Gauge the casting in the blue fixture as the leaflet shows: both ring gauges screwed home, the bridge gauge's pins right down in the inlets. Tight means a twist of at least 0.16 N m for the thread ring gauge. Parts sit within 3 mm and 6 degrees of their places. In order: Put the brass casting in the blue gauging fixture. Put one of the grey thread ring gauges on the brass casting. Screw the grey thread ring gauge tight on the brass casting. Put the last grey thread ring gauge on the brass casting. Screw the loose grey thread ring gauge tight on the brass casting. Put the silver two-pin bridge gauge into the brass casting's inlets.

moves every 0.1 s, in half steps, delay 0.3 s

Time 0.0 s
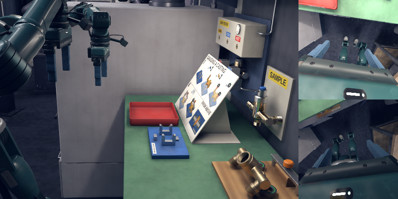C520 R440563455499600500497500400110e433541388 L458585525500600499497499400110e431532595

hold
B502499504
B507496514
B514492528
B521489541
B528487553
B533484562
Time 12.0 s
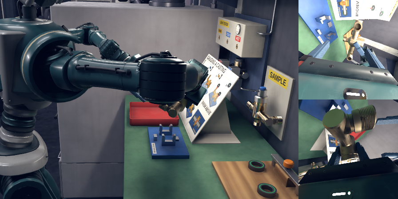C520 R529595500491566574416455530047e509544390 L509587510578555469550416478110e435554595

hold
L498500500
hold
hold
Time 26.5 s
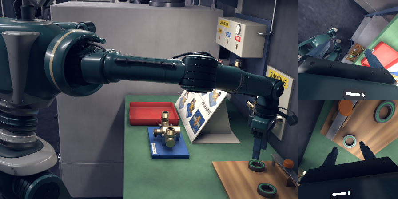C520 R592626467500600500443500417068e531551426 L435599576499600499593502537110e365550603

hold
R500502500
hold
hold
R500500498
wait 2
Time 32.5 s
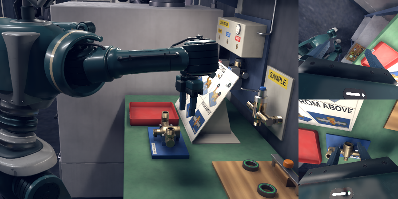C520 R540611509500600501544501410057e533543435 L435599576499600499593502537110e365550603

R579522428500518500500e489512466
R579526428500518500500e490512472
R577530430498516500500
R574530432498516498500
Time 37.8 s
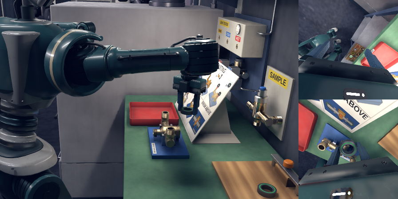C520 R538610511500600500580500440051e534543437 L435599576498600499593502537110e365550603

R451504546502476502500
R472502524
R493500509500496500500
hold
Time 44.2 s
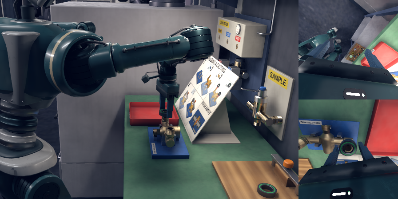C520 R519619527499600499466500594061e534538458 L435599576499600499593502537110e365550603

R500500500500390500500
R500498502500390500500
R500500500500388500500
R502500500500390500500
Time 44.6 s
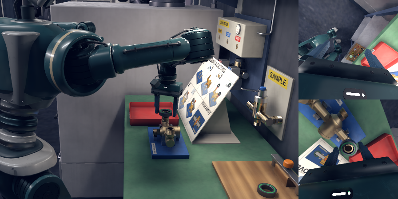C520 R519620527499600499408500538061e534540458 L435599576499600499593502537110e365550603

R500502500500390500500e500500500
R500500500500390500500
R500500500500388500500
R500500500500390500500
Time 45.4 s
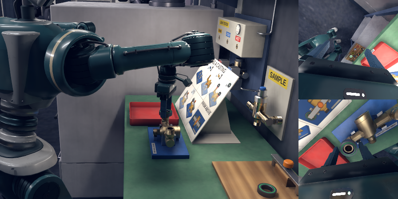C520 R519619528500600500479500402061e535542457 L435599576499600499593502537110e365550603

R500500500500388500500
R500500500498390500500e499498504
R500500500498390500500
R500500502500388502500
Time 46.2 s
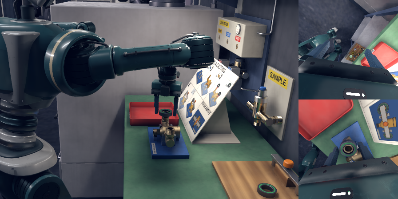C520 R519619528499600499599501486061e535544457 L435599576499600499593502537110e365550603

R500500500500500500460
R500500500500500500460
R500500500500500500460
R500500500500500500460
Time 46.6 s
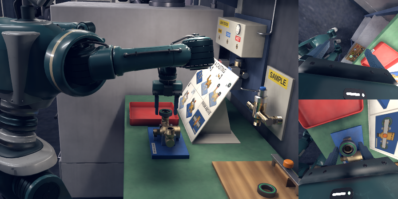C520 R519619528500600499600500505061e535544457 L435599576499600499593502537110e365550603

R502500500500508500490
R502500500500546500490e500494500
R502500500500588500490
R502500500500610500500e498490502
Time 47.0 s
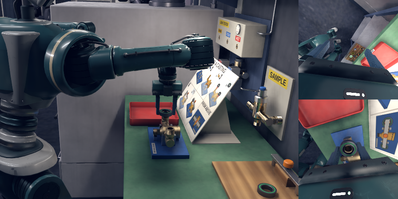C520 R519619528499600499600501505051e535544457 L434599576499600499593502537110e365550603

R502500500500614500500
R500500500500610500500
R500500500500610498500
R500500500500612498500
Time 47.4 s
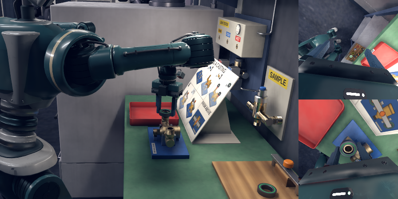C520 R519619528499600499583500444051e535543457 L434599576499600499593502537110e365550603

R500500500500612500500e500494500
R500500502500612500500
R500500502500612500500
R500500502500612500500e500496502
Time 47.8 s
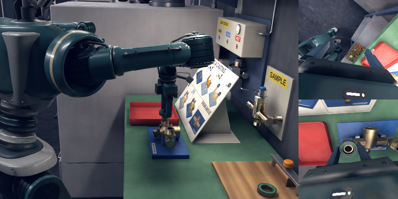C520 R519620527500600499526499403051e535543457 L435599576499600499593502537110e365550603

R500500502500612500500
R500500502500612500500e497490506
R500500502500610500500
R500500502500612500500
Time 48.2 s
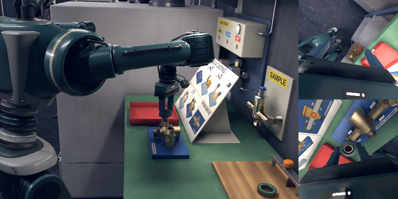C520 R519620527499600499437499422051e535542457 L435599576499600499593502537110e365550603

R502500502500612498500
R502500502500610498500e499494504
R502500502500612498500
R502500502500614498500
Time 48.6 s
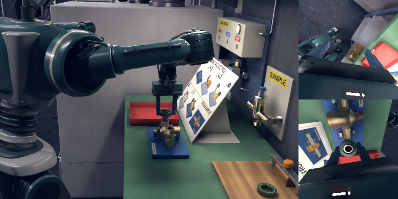C520 R519620527499600499400499493051e534541458 L435599576499600499593502537110e365550603

R504500503500612498500e497492504
R504500503500612498500
R504500503500612498500
R504500503500612498500e497488506
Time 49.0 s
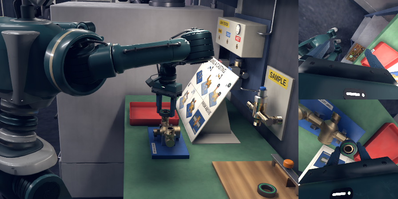C520 R519620527499600499428500569051e534540458 L435599576499600499593502537110e365550603

R504500501500610498500
R504500501500610500500
R504500501500610500500
R504500501500612500500
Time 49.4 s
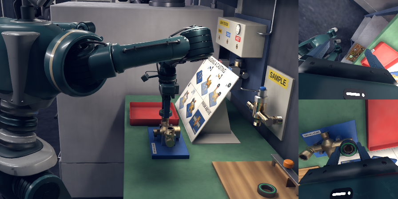C520 R519620527499600499502501600051e534539459 L434599576499600499593502537110e365550603

R504500501500604500500e497488506
R504500499498566500500
R502500498498524500500
hold
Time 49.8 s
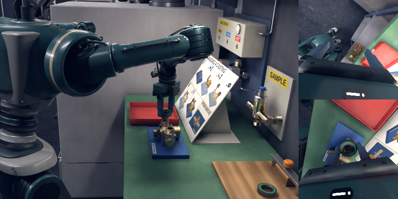C520 R519620528499600500575501567051e534538459 L434599576499600499593502537110e365550603

hold
R502500498500498500514
R502500498500498500510
hold
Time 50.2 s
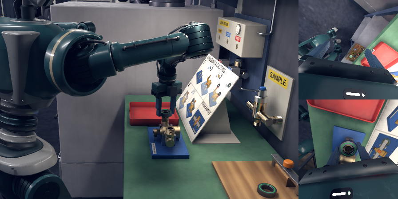C520 R519620528499600500586501551051e533536460 L435599576499600499593502537110e365550603

hold
R500500500498492500500
R500500500498454500500
R500500500500414500500
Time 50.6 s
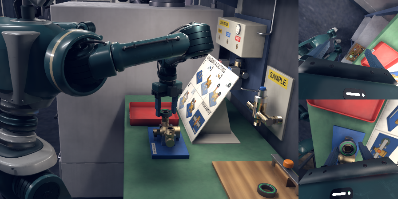C520 R519620527499600500586501551061e533536459 L435599576499600499593502537110e365550603

R500500500500394500500
R500500500500390500500
R500500500500390500500e500502498
R500500500500390500500
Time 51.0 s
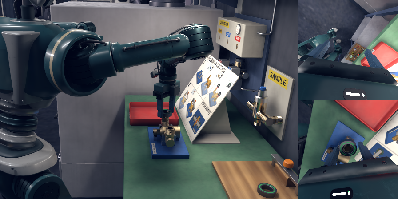C520 R519620528499600499557501582061e534537459 L435599576499600499593502537110e365550603

R500500500500390500500
R500500500500388500500
R500500500500390500500e500500500
R500500500500390500500
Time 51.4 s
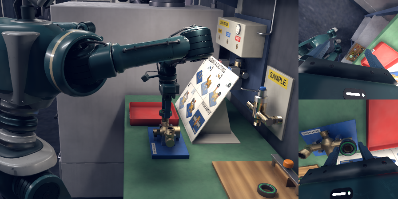C520 R519620528500600499478501598061e534539459 L435599576499600499593502537110e365550603

R500500500500388500500
R500500498500388500500
R500500500500388500500
R500500500500388500500e500502500
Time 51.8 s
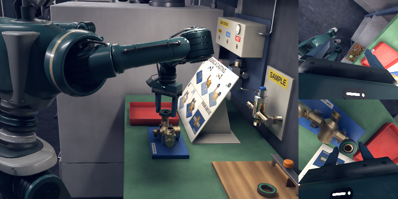C520 R519620528500600499414500551061e534539459 L435599576499600499593502537110e365550603

R500500500500392500500
R500500500500390500500
R500500500498390500500
R500500500498390500500e499498504
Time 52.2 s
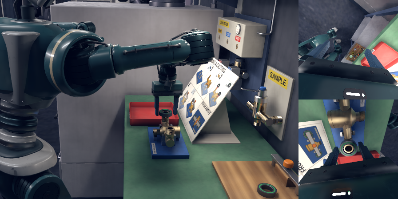C520 R519620528500600500404500471061e534541458 L435599576499600499593502537110e365550603

R500500500500390500500
R500500500500388502500
R500500500500390502500
R502500500500390500500e500502500
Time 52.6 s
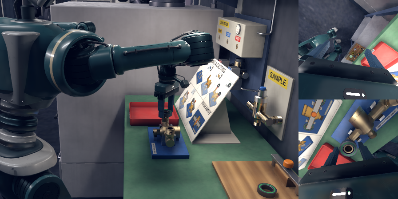C520 R519620527500600499447499415061e534542458 L435599576499600499593502537110e365550603

R500500500500390500500
R500500500500390500500
R500500500500388500500
R500500500500390500500e500498502
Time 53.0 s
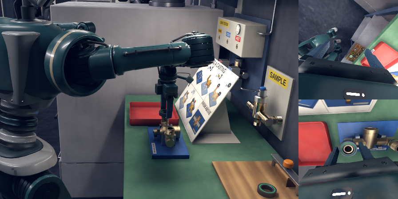C520 R519620528499600499536500407061e535543457 L435599576498600499593502537110e365550603

R500500500500388500500
R500500500500396500500
R500502498500436500500
R500500500500476500500
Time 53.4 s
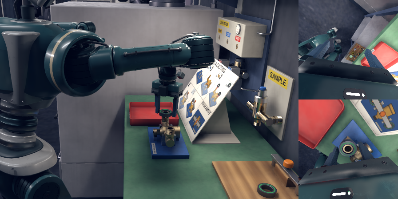C520 R519620528499600500593501463061e535543457 L435599576499600499593502537110e365550603

hold
R500500502500500500460
R500500500500502500460
R500500500500502500460
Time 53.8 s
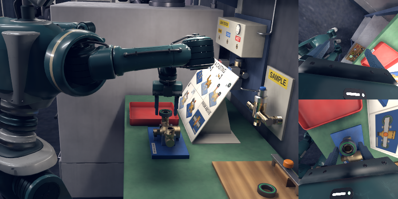C520 R519620527499600499600501502061e535544457 L435599576499600499593502537110e365550603

hold
hold
R500500500500500500460
R502500500500500500490
R502500500500500498490
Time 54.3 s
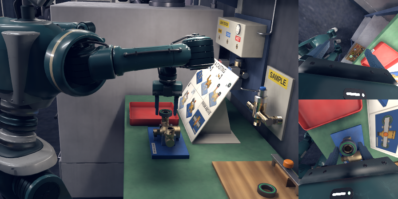C520 R519620528499600499600501501059e535544457 L435599576499600499593502537110e365550603

R502500500500508498490
R502500500500546500500
R502500500500586500500e500494500
R502500500500606500500
R502500500500610500500
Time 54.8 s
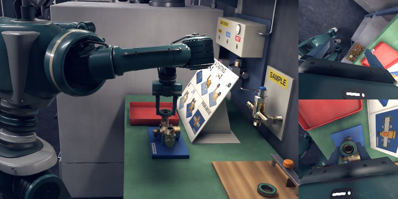C520 R519620528499600499600501499051e535544457 L435599576499600499593502537110e365550603

R502500500500614500500e498492502
R502500500500612500500
R502500500500612500500
R502500500500612500500
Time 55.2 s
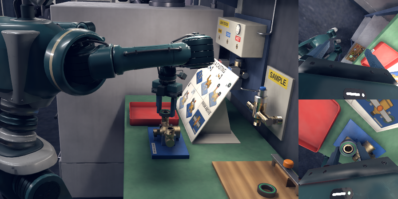C520 R519620528499600499575500434051e535544457 L435599576499600499593502537110e365550603

R502500500500612500500
R502500500500612500500e500494502
R502500500500612500500
R502500500500612500500
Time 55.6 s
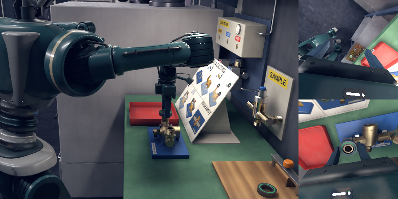C520 R519620528499600499503499400051e535543457 L435599576499600499593502537110e365550603

R502500500500610500500e497492504
R502500500498610500500
R502500500498612500500
R502500500500612500500
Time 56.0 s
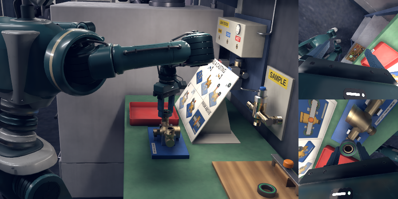C520 R519620528499600500428499430051e535542457 L435599576499600499593502537110e365550603

R502500500500612498500
R502500500500610498500e497488506
R502500500500612500500
R502500500500612500500
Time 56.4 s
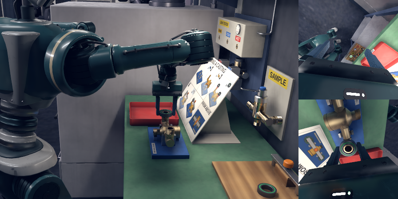C520 R519620527499600499400499505051e534541458 L435599576499600499593502537110e365550603

R502500500500610500500
R502500500500610500500
R502500500500612500500e497488506
R502500500500612500500
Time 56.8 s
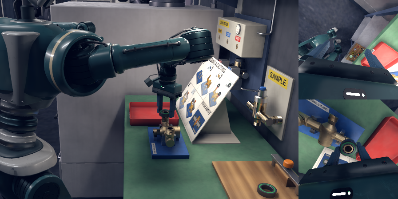C520 R519620527499600499428500570051e534540458 L434599576499600499593502537110e365550603

R502500500500610500500
R502500500500610500500
R502500500500612500500
R502500500500604500500
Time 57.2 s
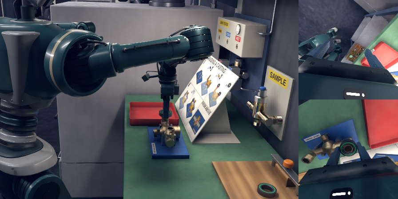C520 R519620527499600499503501600051e534538459 L435599576499600499593502537110e365550603

R502500500500564500500e497490506
hold
R502500500500504500500
hold
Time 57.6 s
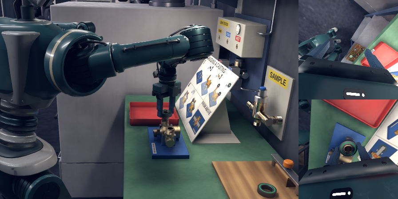C520 R519620528499600500580501560051e534538459 L434599576499600499593502537110e365550603

R502500500500500500515
R502500500500500500510
hold
hold
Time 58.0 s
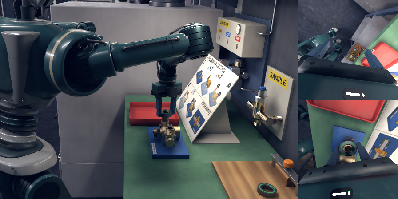C520 R519620527499600500586501551051e533537459 L434599576499600499593502537110e365550603

R500500500498492500500
R500500500498454500500
R500500500500412500500
R500500500500392500500
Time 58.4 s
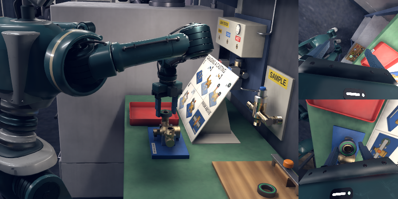C520 R519620528499600500586501551061e533537459 L435599576499600499593502537110e365550603

R498500500500392500500
R500500500500392500500e500502498
R500500500500390500500
R500500500500388500500
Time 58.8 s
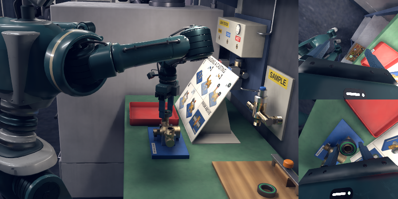C520 R519620528500600499539501592061e534538459 L435599576499600499593502537110e365550603

R500500500500390500500
R500500500500390500500e500500500
R500500500500390500500
R500500500500390500500
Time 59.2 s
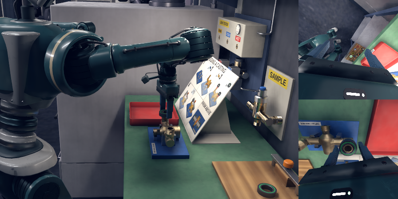C520 R519620528500600499459501591061e534539459 L435599576499600499593502537110e365550603

R500500498500390500500
R500500500500388502500
R500500500500390500500e500500502
R500500500500390500500
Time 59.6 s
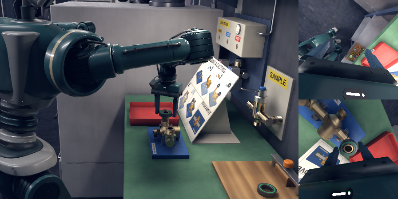C520 R519620528500600499405500532061e534540458 L435599576499600499593502537110e365550603

R500500500500388500500
R500502500498390500500
R500500500500390500500e500500500
R500500500500390500500
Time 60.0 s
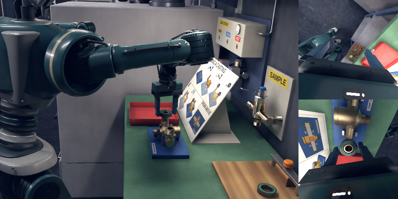C520 R519620528500600499412499452061e534541458 L435599576499600499593502537110e365550603

R500498500500390500500
R500500500500388500500
R500500500500388500500
R500500500498390500500e500500502
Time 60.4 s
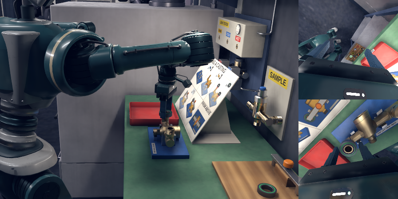C520 R519620528500600499475499403061e535542458 L435599576499600499593502537110e365550603

R500500500498390500500
R500500500500388500500
R500500500500390502500e500500498
R500500500500390500500
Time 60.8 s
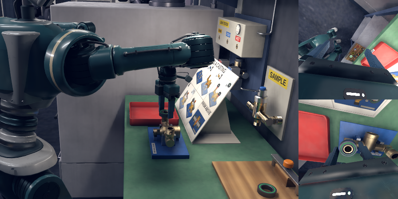C520 R519620528500600499554499416061e535543457 L435599576499600499593502537110e365550603

R500500500500396500500
R500500500498436500500
R500500500500476500500
R500500500
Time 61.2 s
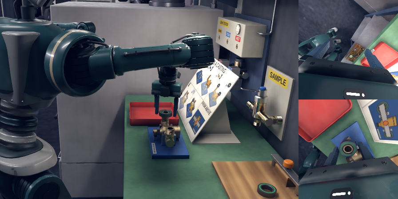C520 R519620528500600500598500482061e535544457 L435599576499600499593502537110e365550603

R500500500500500500460
R500500500500500500460
R500500500500500500460
R502500500500502500460
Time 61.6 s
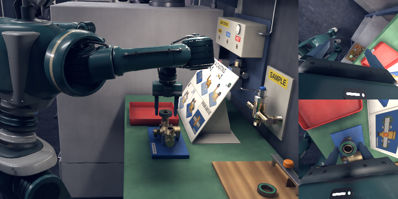C520 R519620527500600500600501502061e535544457 L435599576499600499593502537110e365550603

R502500500500508500490
R502500500500546500490
R502500500500588500490e500494500
R502500500500608500500
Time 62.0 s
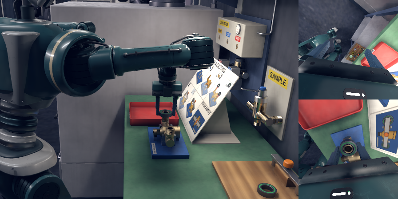C520 R519620528499600499600501501051e535544457 L434599576499600499593502537110e365550603

R502500500500612500500
R502500500500612500500e498492502
R502500500500610500500
R502500500500610500500
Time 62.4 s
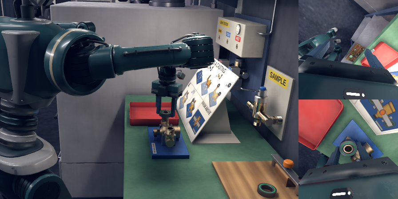C520 R519620528499600499581500442051e535544457 L435599576499600499593502537110e365550603

R502500500500612500500
R502500500500612500500
R502500500500610500500e500494502
R502500500500610500500
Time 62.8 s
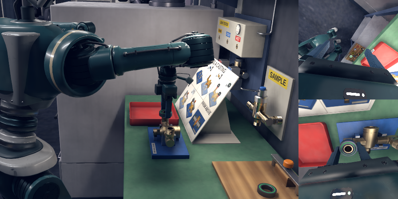C520 R519620528499600499523500403051e535543457 L434599576499600499593502537110e365550603

R502500500500612500500
R502500500500610500500e497490506
R502500500500612500500
R502500500498610500500
